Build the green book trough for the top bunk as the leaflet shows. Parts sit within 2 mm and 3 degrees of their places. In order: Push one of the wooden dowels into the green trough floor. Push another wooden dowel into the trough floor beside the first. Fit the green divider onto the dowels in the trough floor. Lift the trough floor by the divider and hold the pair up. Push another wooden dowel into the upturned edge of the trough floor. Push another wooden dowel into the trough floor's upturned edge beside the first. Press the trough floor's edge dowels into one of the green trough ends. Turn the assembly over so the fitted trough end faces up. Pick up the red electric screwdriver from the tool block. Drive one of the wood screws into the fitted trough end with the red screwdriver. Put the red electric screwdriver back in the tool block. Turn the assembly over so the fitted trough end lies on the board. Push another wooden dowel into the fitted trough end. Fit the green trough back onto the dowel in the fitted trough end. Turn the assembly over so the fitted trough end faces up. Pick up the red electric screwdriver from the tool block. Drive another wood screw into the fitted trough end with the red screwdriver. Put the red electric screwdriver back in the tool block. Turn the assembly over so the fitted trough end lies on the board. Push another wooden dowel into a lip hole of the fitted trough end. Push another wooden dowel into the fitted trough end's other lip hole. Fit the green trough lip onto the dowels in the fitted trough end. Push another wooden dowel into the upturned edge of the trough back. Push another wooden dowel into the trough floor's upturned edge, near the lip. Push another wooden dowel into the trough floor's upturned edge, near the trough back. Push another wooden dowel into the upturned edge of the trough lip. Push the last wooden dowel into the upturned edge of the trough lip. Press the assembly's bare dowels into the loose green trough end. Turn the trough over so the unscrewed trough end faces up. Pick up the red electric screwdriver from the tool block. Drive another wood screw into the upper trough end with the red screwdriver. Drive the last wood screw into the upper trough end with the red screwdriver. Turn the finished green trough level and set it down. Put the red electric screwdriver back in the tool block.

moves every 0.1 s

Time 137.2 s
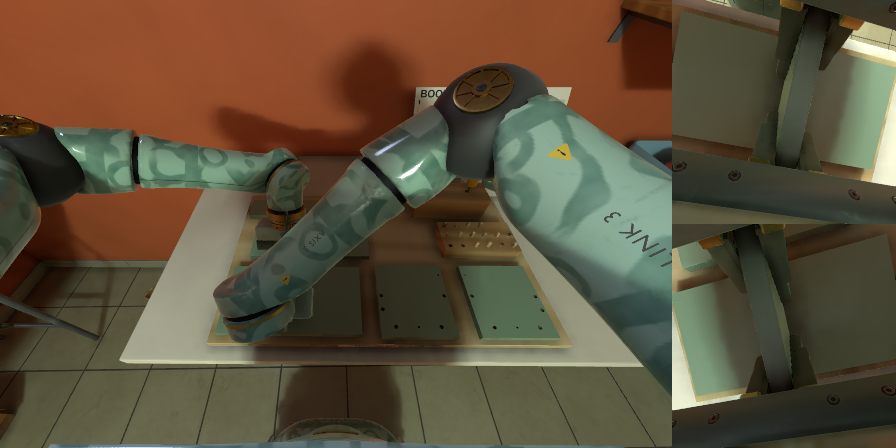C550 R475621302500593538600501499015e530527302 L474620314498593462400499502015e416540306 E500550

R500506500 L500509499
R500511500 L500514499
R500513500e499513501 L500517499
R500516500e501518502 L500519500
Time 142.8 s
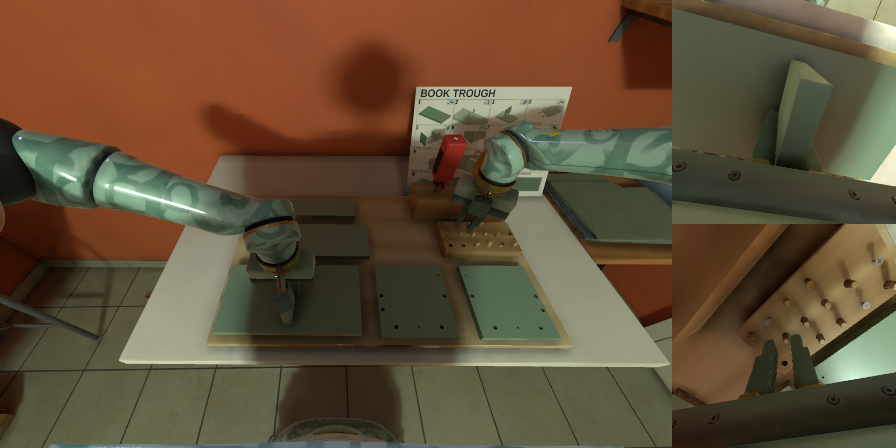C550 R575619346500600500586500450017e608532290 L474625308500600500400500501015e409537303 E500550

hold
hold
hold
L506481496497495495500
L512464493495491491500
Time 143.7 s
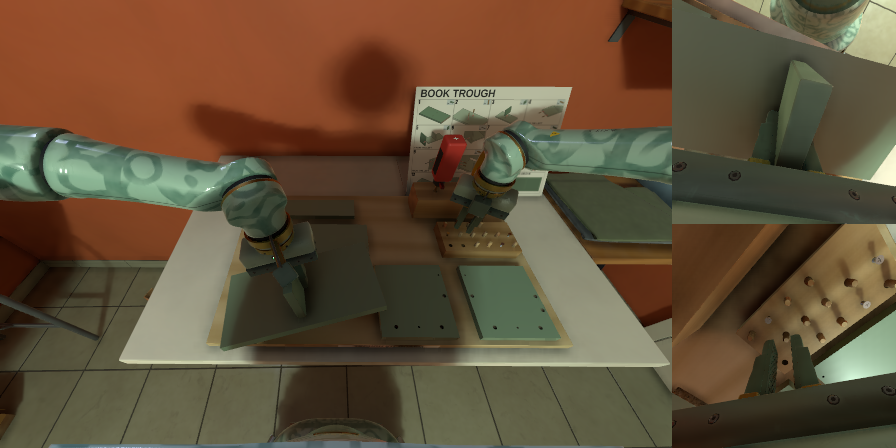C550 R575619346500600500586500450017e608532290 L480608305519598489404516478015e401535300 E500550

L509480497490486491500
L507483498490485492500
L506486499489485493500
L506487500489486494500
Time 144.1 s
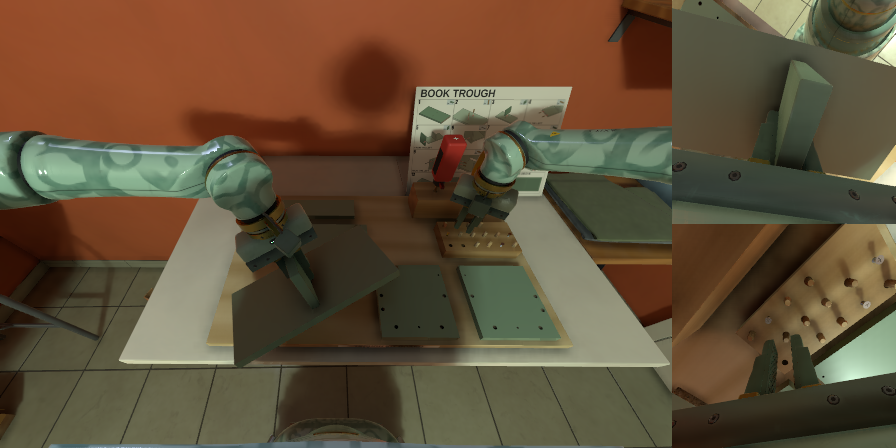C550 R575619346500600500586500450017e608532290 L483602304532593482412522457015e396539297 E500550

L505488500489486495500e493505495
L505489499488485495500e493505495
L504490499488485495500e494507495
L503491500488486495500e494508495
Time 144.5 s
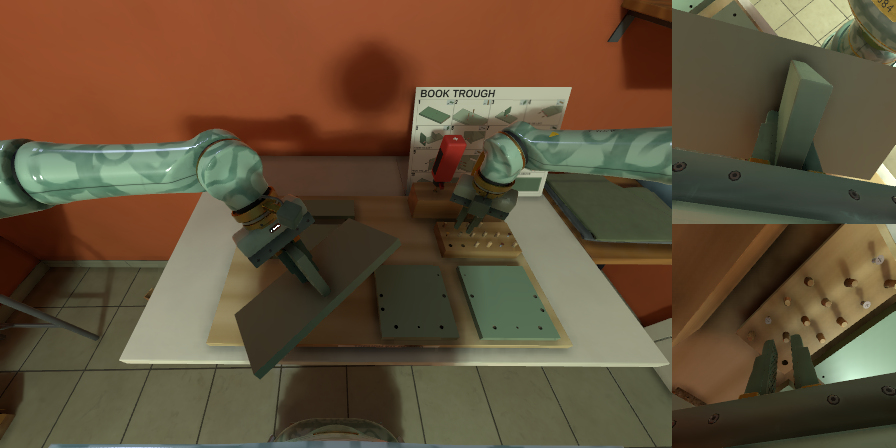C550 R575619346500600500586500450017e608532290 L486598304545585474428517433015e393542295 E500550

L503491501488487496500
L503492501487486496500
L503492500486486496500
L502493500486487497500
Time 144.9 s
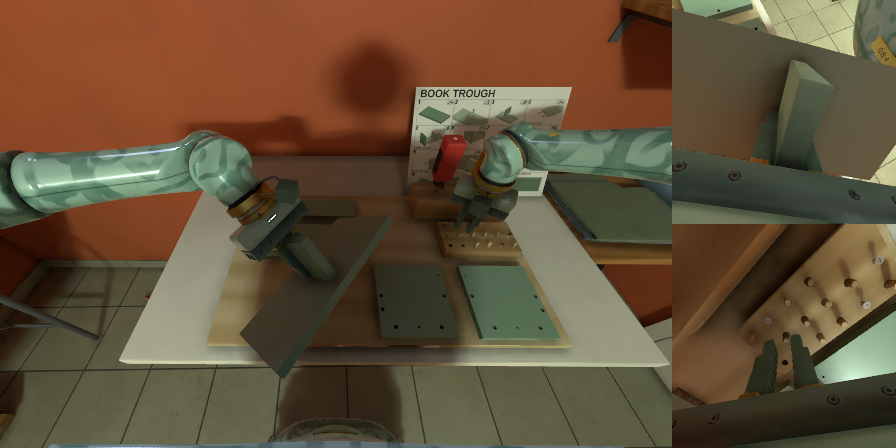C550 R575619346500600500586500450017e608532290 L487595304556577468444506417015e391545293 E500550

L502493500487487497500
L502493501487487497500
L502493500486487497500
L502494500485488497500
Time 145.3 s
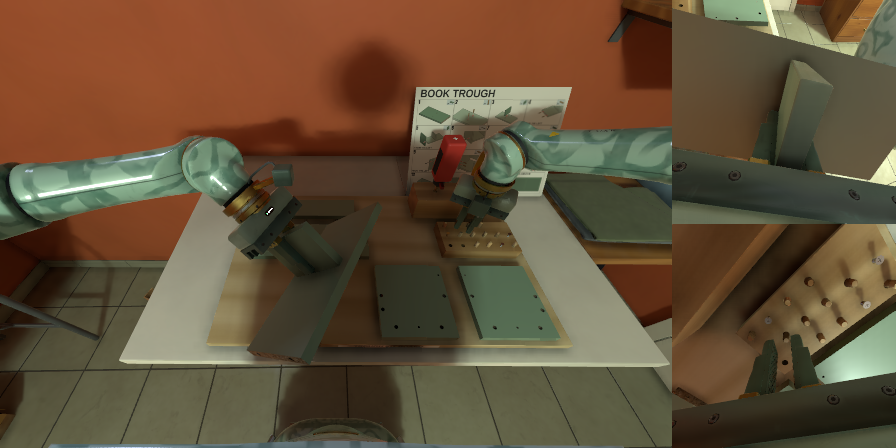C550 R575619346500600500586500450017e608532290 L488593305564569466460492409015e389549291 E500550

L502494500485488498500
L502495501485488498500
L502495500486488498500
L501494500485488497500
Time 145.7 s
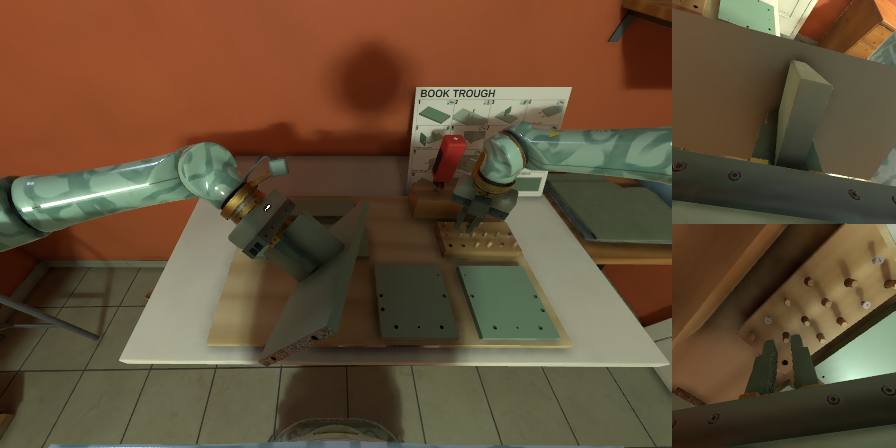C550 R575619346500600500586500450017e608532290 L489591305573558465479470407015e387552288 E500550

L501494500485488497500
L501495500485489498500
L502495500485489498500
L502496500484489497500
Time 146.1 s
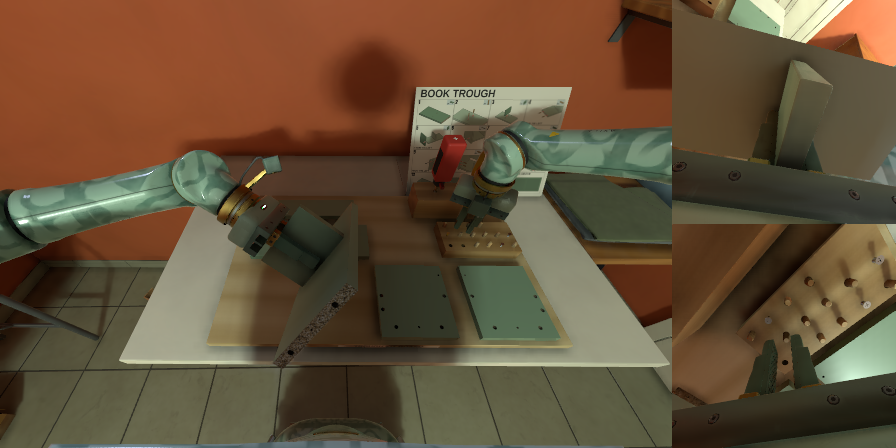C550 R575619346500600500586500450017e608532290 L490589305581548466494450414015e385555286 E500550

L501496499484489497500
L500497499484489497500
L501496499485490497500
L502497500485490496500
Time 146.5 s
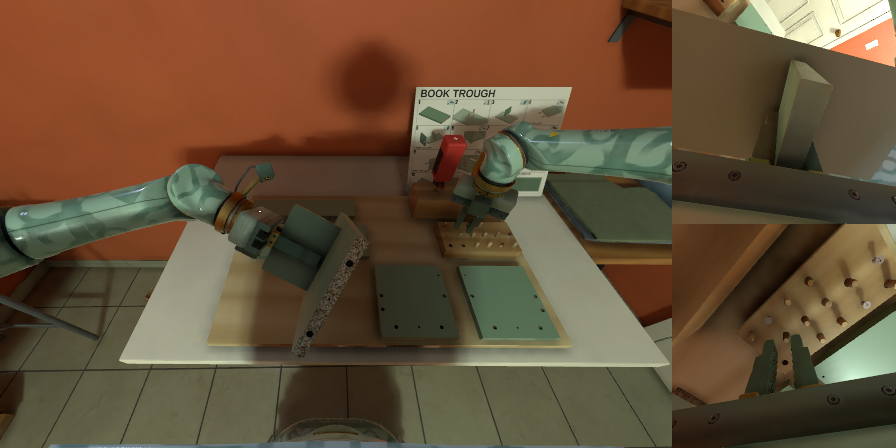C550 R575619346500600500586500450017e608532290 L491588305588538470505431428015e383558282 E500550

L501497500484490496500
L501498499484490496500
L501498499484490496500
L502499499484490496500
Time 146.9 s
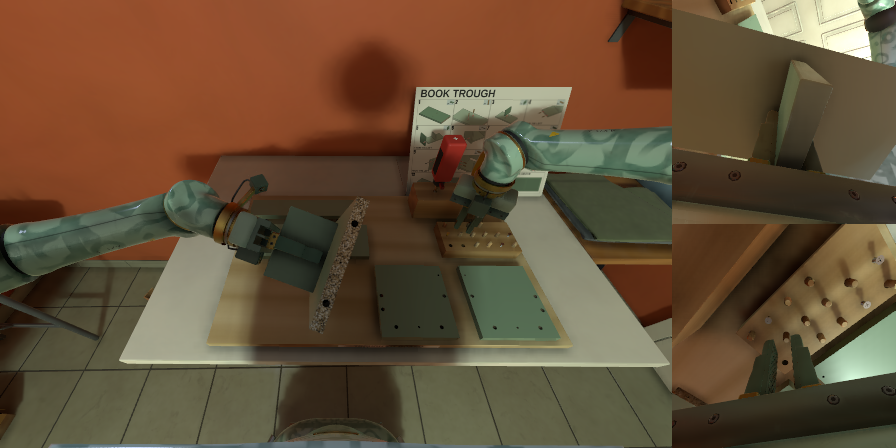C550 R575619346500600500586500450017e608532290 L491588306594526476511415448015e381562279 E500550

L501500499484490495500
L501501499485490495500
L502502499485489494500
L502504499485489493500
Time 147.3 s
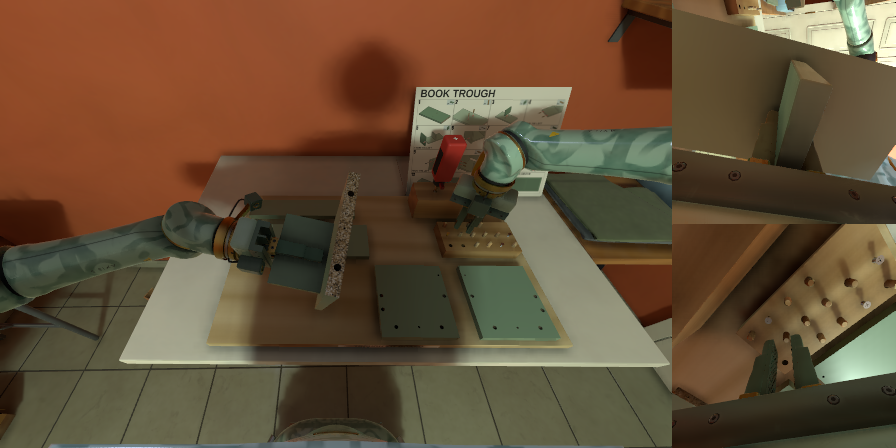C550 R575619346500600500586500450017e608532290 L492589306598515487511405471015e379566274 E500550

L502507499486489493500
L502509499487489493500
L503512499487488492500
L503514499489489492500
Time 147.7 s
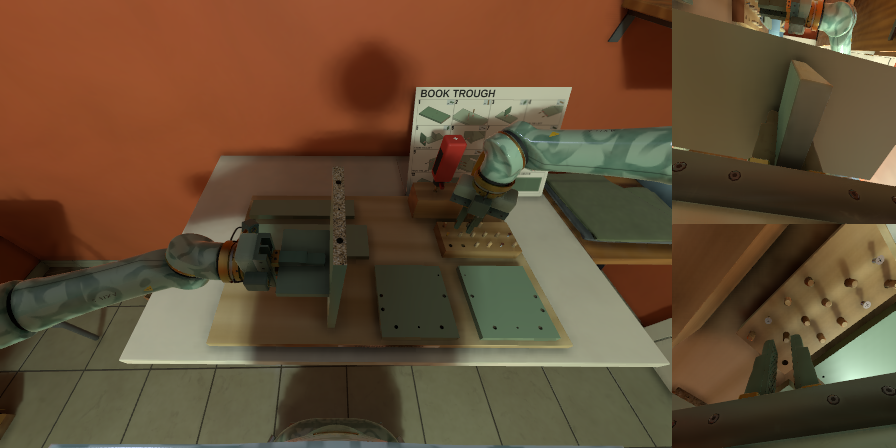C550 R575619346500600500586500450017e608532290 L493593306600504502504400493015e379574267 E500550

L501513499493493495500
L500510499
L501505499
L501505499
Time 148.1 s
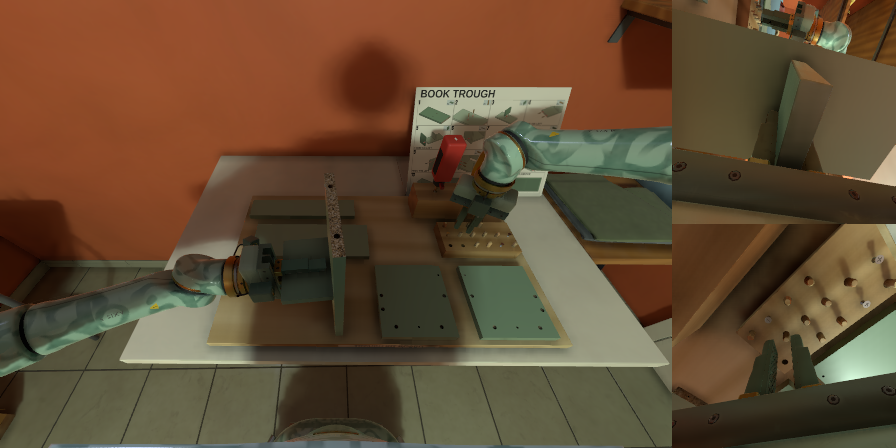C550 R575619346500600500586500450017e608532290 L494596306600499508499400500015e380579263 E500550

hold
hold
R502506501
R504512502
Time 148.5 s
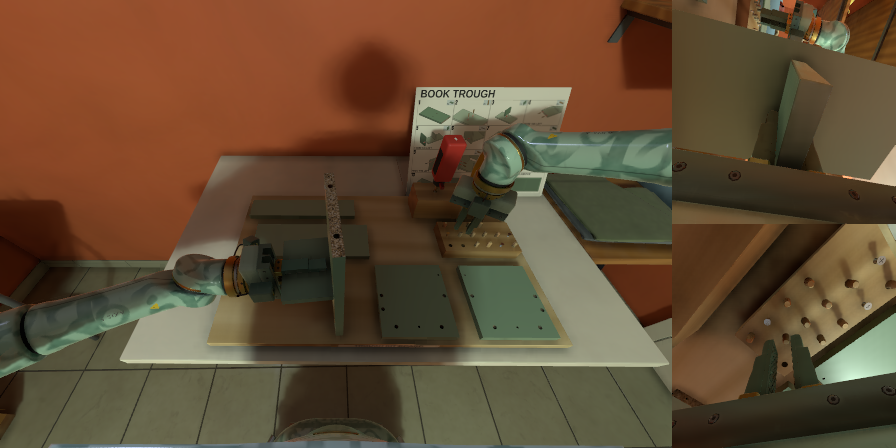C550 R575621346500600500586500450017e608533290 L494596306600499508499400500015e381579263 E500550

R503514501
R501512500
R500507500
L501505499500500501500
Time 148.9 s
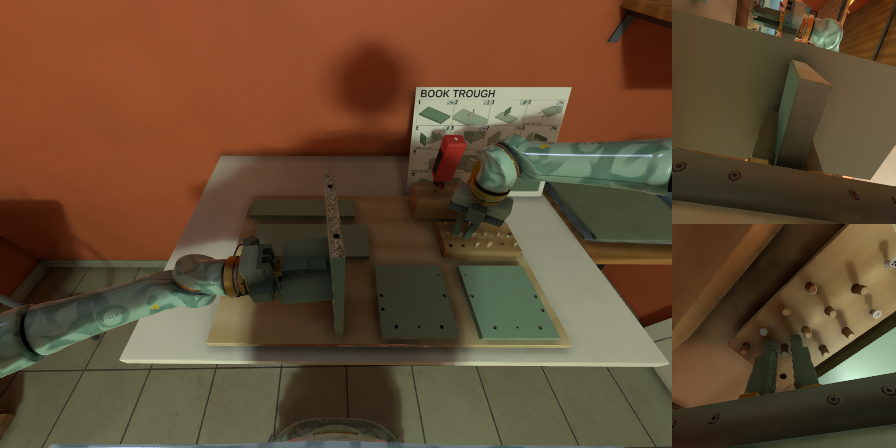C550 R576625346500600500586500450017e608536291 L494596306600499508499400500015e380580263 E500550

hold
R500500500500499500483
hold
hold
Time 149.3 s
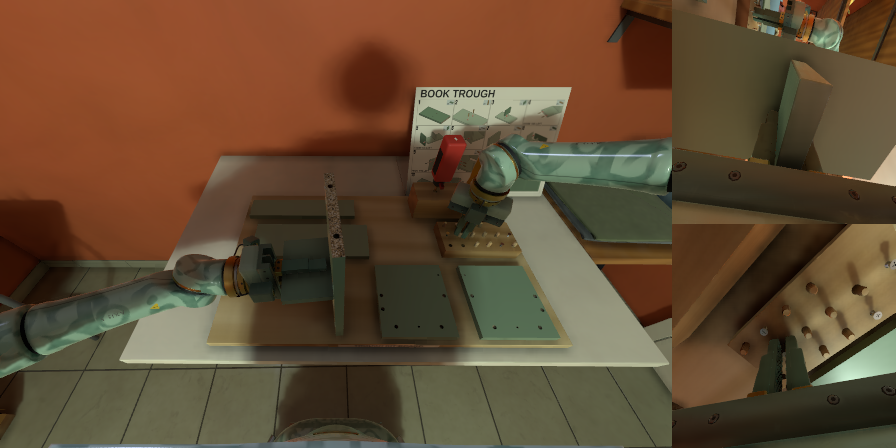C550 R576625347500600500587500450006e607536291 L494596306600499508499400500015e380580263 E500550

hold
R500498500
R500488500
R499476499
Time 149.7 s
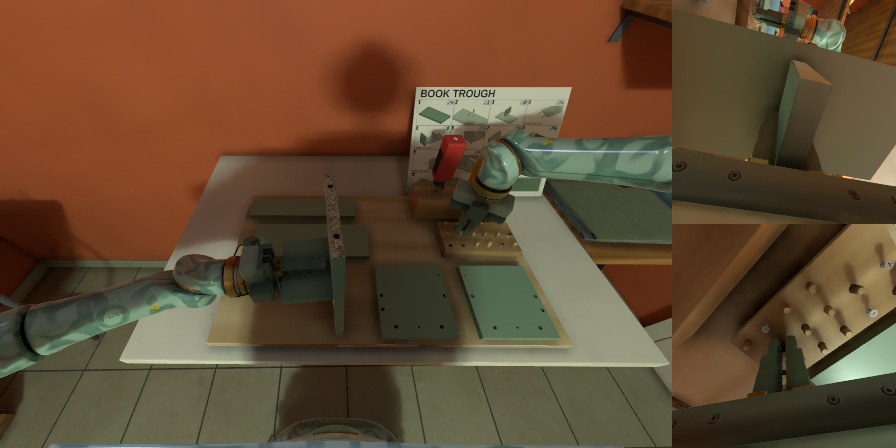C550 R576622347500600500587500450006e608535291 L494596306600499508499400500015e380580263 E500550

R488466495
R476460491
R468459489
R464460487
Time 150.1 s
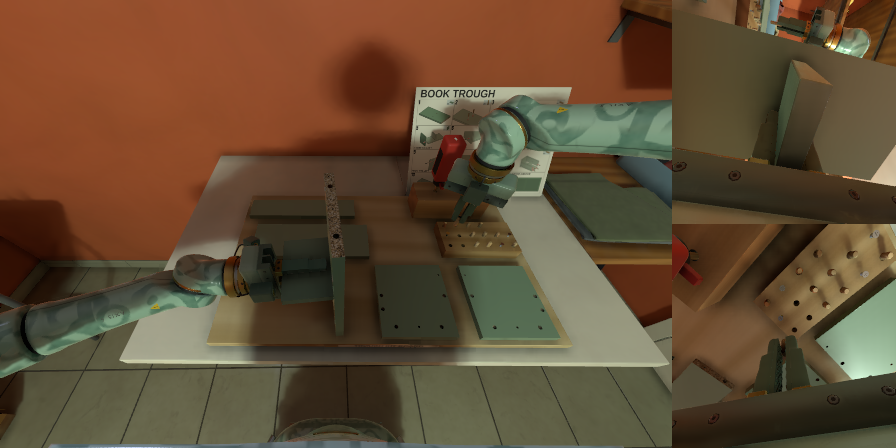C550 R567607344500600500587500450006e608526290 L494596306600499508499400500015e381580263 E500550

R462461487
R462462486
R462463486
R461464486500500500500
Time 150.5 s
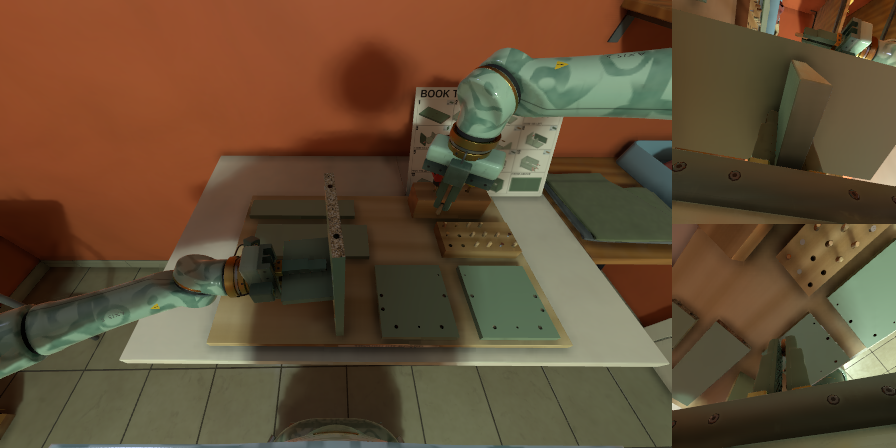C550 R548589337500600500587500450006e603517291 L494596306600499508499400500015e381580263 E500550

R460464486
R460464486e476475505
R460465485e474476505
R460465485
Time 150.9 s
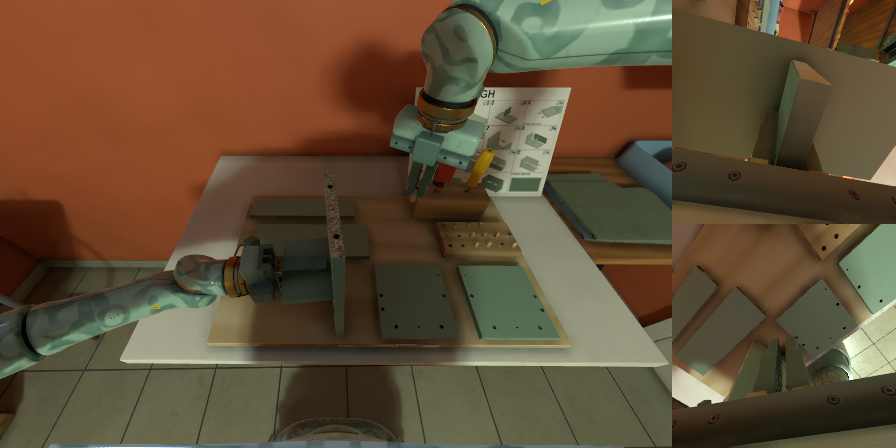C550 R531574331500600501587500450006e593507294 L494597306600499508499400500015e381580263 E500550

R460466485
R459467486
R458468486
R457469485
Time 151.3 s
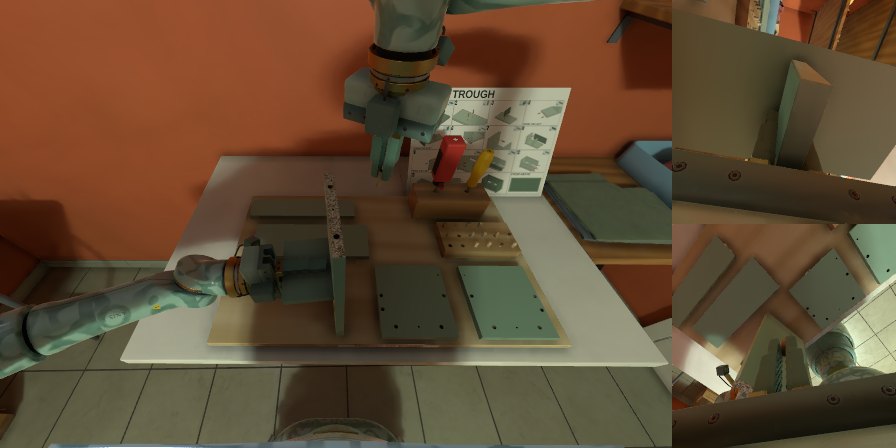C550 R513559326500600501587500450006e580499295 L494597306600499508499400500015e381580263 E500550

R456473484
R456479485500500500500
R469493490
R484505495
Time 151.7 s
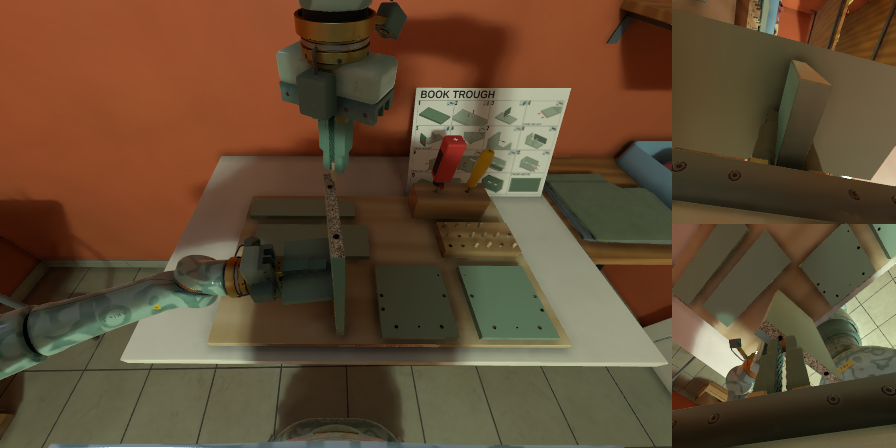C550 R498553320501600501587500450006e566494295 L494597306600498508498400500015e381580263 E500550

R495507499
hold
hold
hold
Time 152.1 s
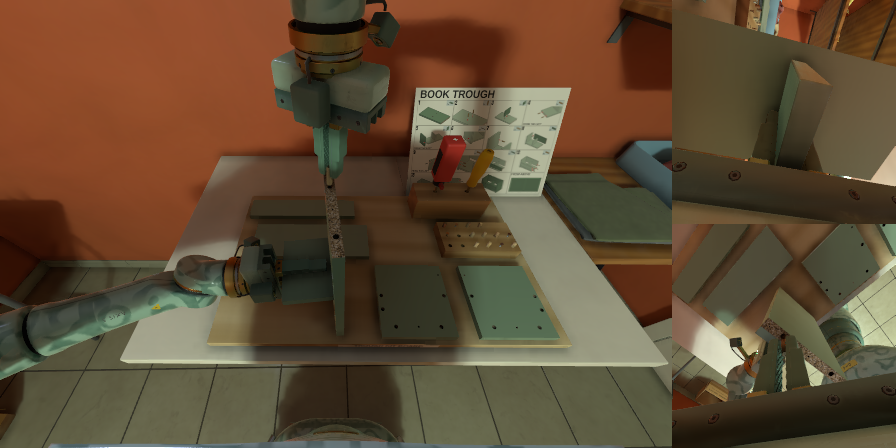C550 R497554320500600500587500450006e565495296 L494597306600498508499400500015e381580263 E500550

hold
hold
R502500501
hold
hold
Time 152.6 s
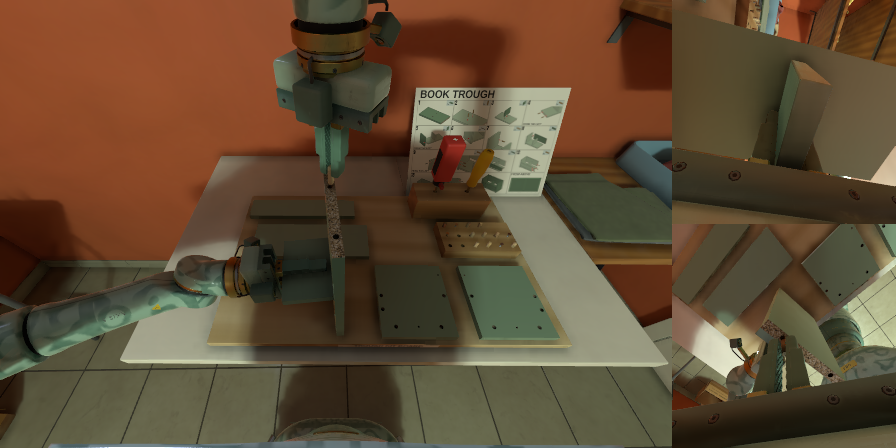C550 R497554320500600500587500450006e565495296 L494597306600498508498400500015e381580263 E500550

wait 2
R499500500
R498501500
R499503500
R500504500
